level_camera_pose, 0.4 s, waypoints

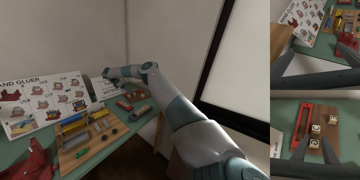R -53 373 749, 56 75 35, 52 0 -85, 38. L -633 111 119, 23 67 71, 93 7 -37, 128. Base. Head -38 25. Camera 435, 0 43 90, 100 0 0
R487593437556575535552500415038 L342528280523567571593507463128 B500500500 E500500

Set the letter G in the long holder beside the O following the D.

R487598437556575535552500415038
